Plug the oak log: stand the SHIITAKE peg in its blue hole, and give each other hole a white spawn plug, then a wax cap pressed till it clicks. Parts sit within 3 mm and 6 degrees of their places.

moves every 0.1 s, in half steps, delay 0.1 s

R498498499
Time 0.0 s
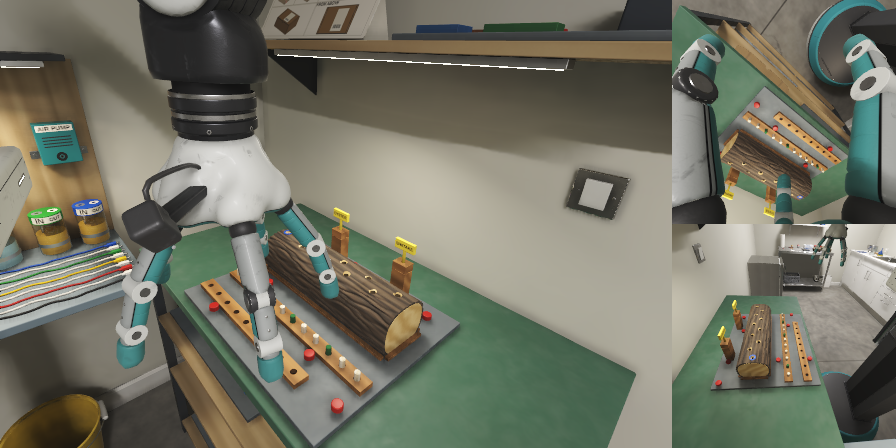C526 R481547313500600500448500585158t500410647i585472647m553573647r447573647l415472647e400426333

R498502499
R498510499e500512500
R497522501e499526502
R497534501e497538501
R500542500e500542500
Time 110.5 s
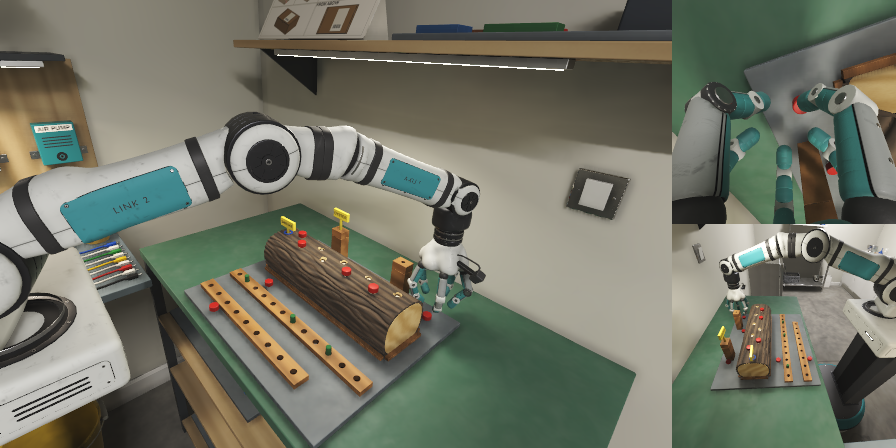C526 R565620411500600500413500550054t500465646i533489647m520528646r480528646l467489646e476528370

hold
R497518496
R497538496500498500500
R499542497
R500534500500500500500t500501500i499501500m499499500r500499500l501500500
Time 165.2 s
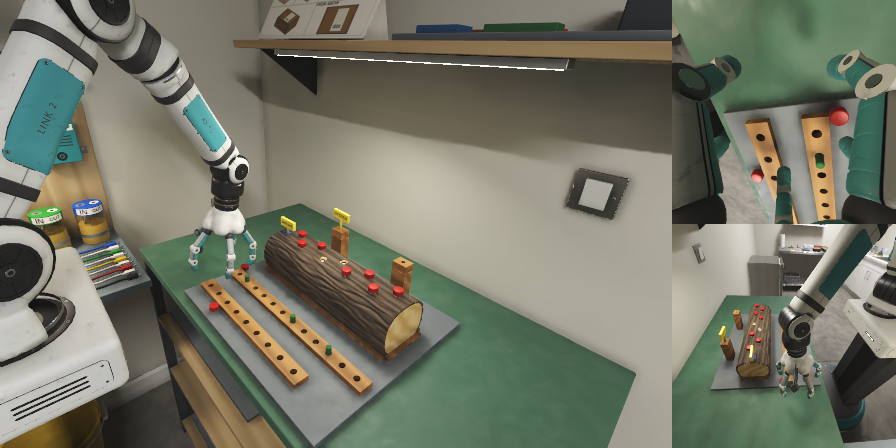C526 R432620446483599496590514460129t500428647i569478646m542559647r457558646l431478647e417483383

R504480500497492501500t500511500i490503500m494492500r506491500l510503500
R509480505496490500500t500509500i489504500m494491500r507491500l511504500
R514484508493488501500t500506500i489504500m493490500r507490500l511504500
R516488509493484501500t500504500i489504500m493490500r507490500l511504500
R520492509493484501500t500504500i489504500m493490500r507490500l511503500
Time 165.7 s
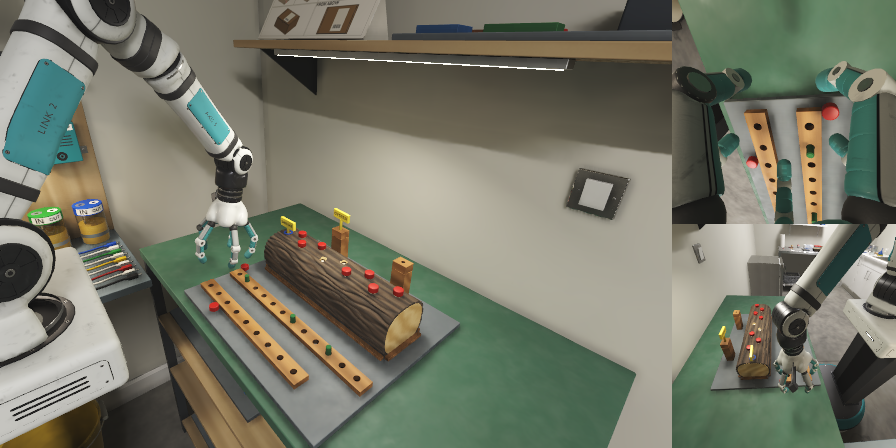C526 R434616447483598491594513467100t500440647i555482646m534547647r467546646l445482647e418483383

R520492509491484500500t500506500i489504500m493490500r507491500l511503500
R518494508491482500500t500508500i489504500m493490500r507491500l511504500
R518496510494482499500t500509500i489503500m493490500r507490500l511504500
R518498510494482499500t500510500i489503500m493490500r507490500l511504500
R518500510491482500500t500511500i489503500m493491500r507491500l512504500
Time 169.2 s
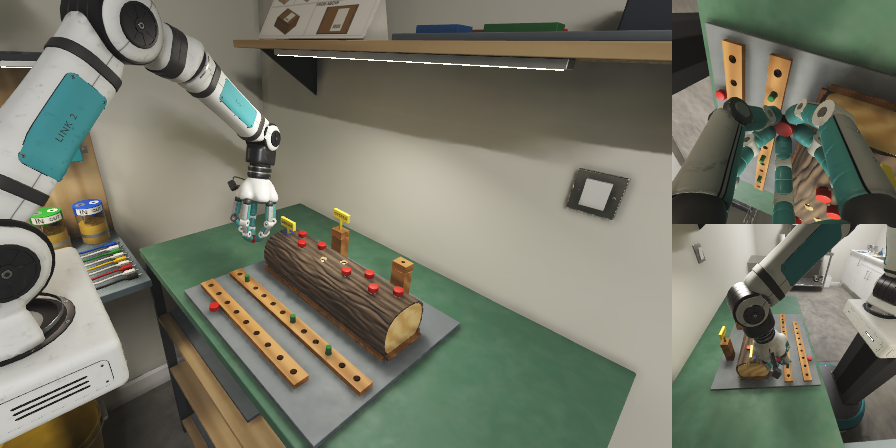C526 R455602449491595471600509499019t500483646i516494646m510514646r489514646l483495646e423490389

R596456462
R599468461
R600476459
R603484458
R603492458
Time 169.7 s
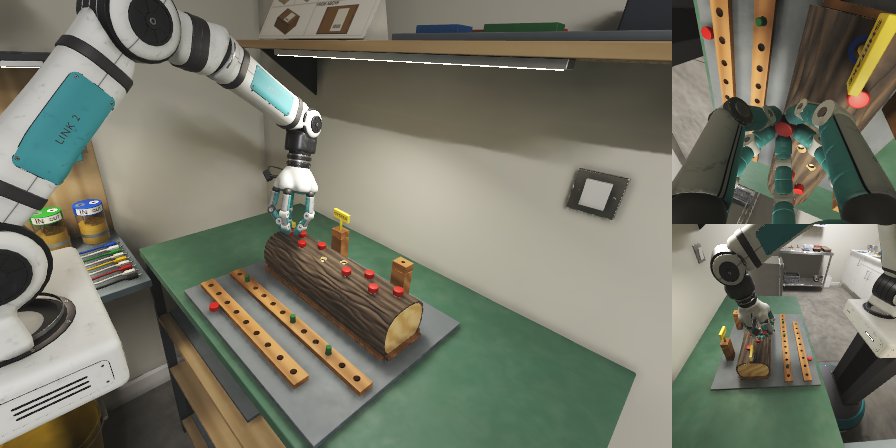C526 R481593439490595471600510499019t500483646i516494646m510514646r489514646l483495646e432489383

R603498458
R601506457
R595514461
R571522471
R545524481
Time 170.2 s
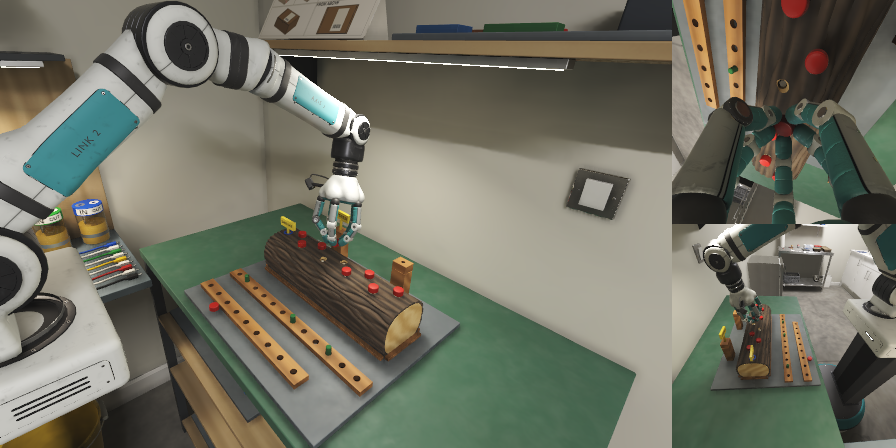C526 R508595429490595471599510499019t500483646i516494646m510514646r489514646l483495646e445496381

R519516490
hold
hold
hold
R499508497
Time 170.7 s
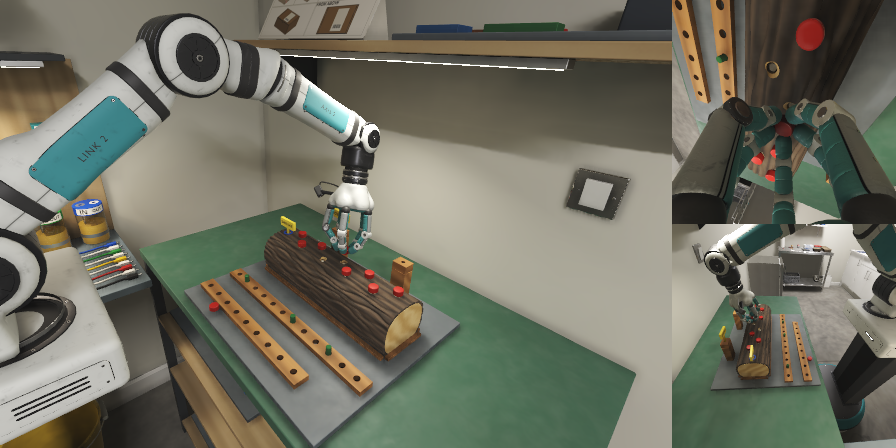C526 R512598428491595471600510499019t500483646i516494646m510514646r489514646l483495646e449499381

R499518497l501500499
R499522497t500498500i500501499m500500499r500501500l499500499
R499518497t500495501i504499500m502503500r498503501l496499500
R499510497t500494501i507498501m504505501r497505501l494498501
Rt500495501m504505501
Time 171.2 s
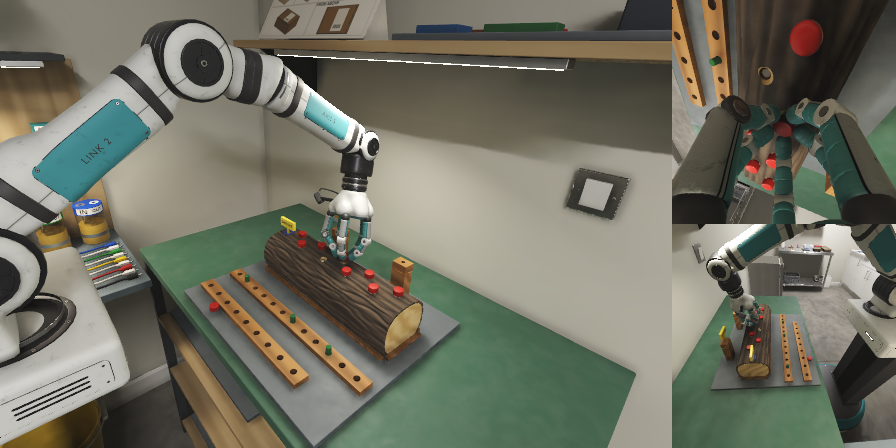C526 R512602428491595470600509499024t500479646i518494646m511516646r488516646l481494646e450500382

Ri504499500r498503500
Ri503499500
R499496497t500501500i501500500m499499500r501500500l501500500
R499482497m499499500r501499500l501500500
R495466497
R476464494504498497500i499500500
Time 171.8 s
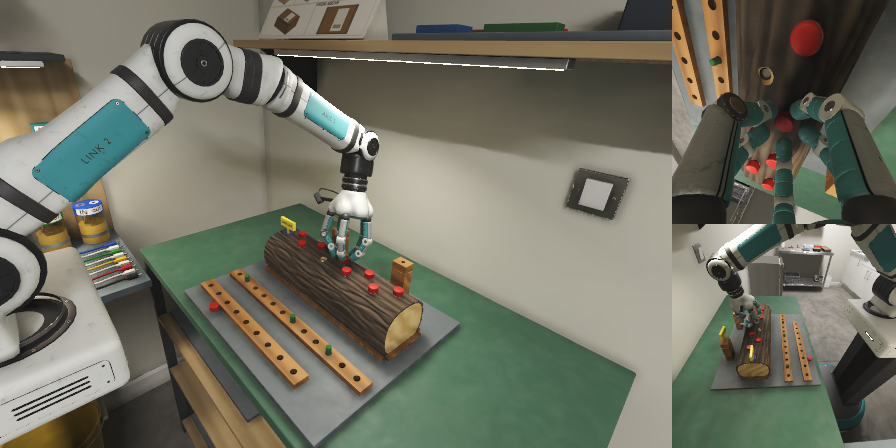C526 R512601428491595470600509499031t500477647i523493646m514519647r486519647l478493647e450500382

R454474488506498497500
R430490482510498494500
R413504480513496493500
R404514479516496491500
R402520478519496490500
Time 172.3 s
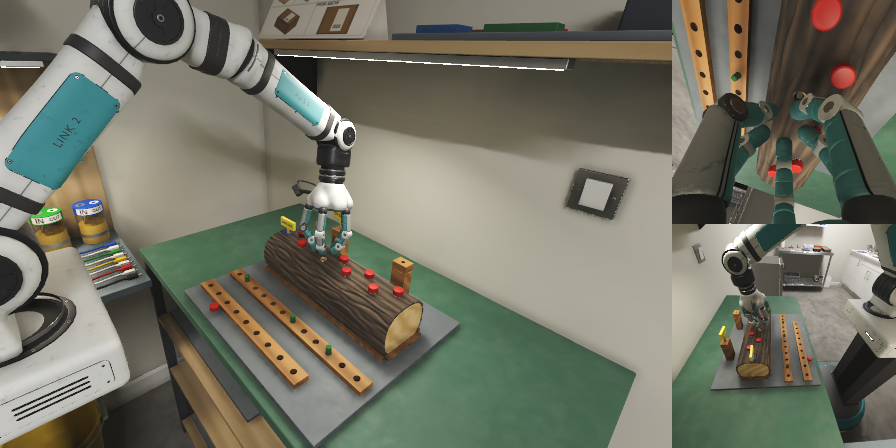C526 R498597425495597477600505502030t500477647i522493646m514519647r487518646l478493647e438487375

R403524476521494491500
R403528476521494491500
R403530476521494491500
R403530476519494490500
R405532477519494490500
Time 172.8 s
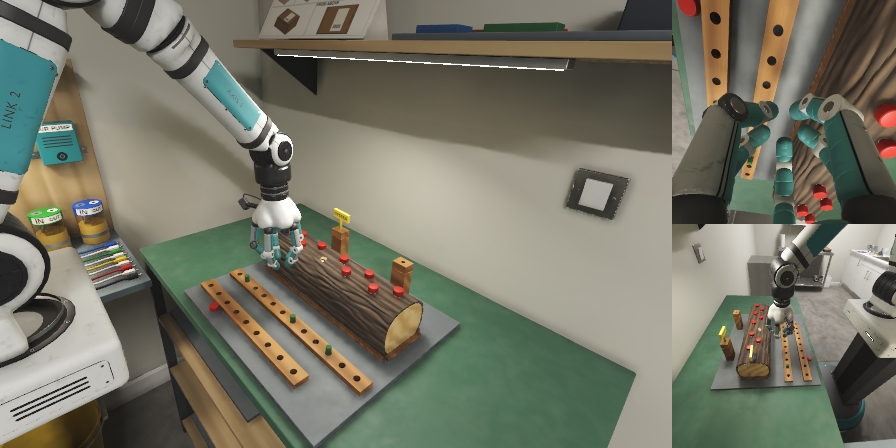C526 R472604420506600496600494507030t500477647i522493646m514519647r487518646l478493647e421474363

R407534478518496492500
R410536478516496493500
R418538480515496494500
R440536485511498497500
R465532490505498498500
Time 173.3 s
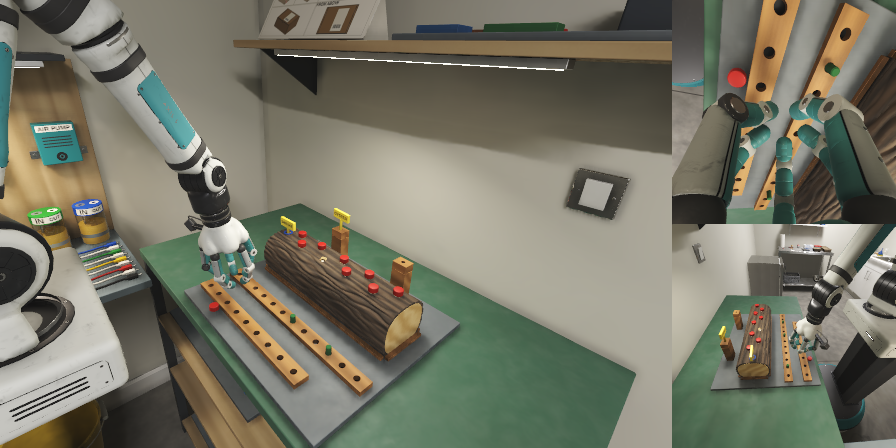C526 R447614416515598512598484509030t500477647i522493646m514519647r487518646l478493647e410470356

R485520494
hold
hold
R501498498
B499500500
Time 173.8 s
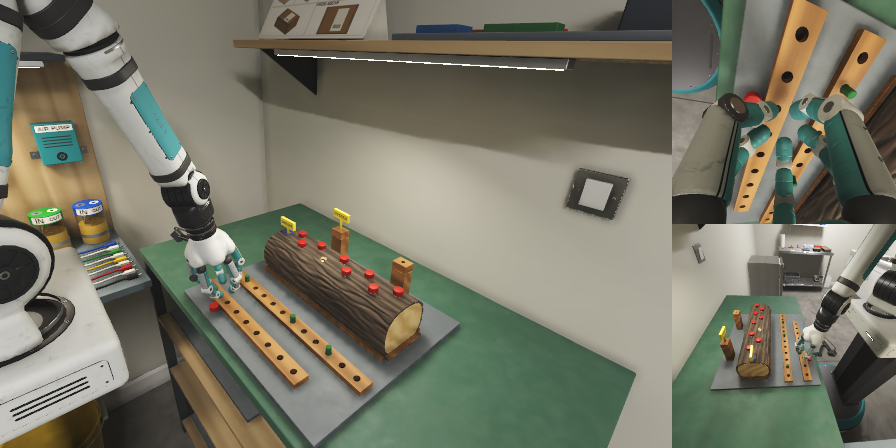C526 R442619415515598514598483510030t500477647i522493646m514519647r487518646l478493647e410470358

B492500500
B481500500
B476500500
B482500500
hold
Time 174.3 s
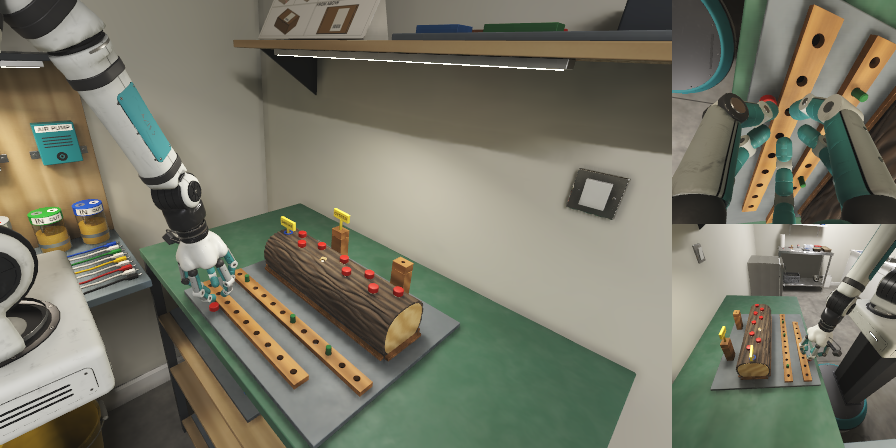C526 R438619410515598514598483510030t500477647i522493646m514519647r487518646l478493647e405470354

hold
hold
hold
hold
hold
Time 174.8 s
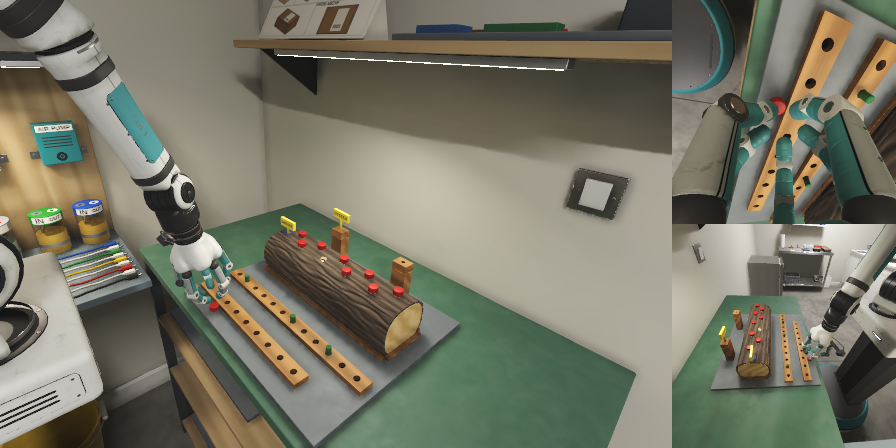C526 R437619410515598514598483510030t500477647i522493646m514519647r487518646l478493647e404470353

hold
hold
R501520498
R503540499
R503544499
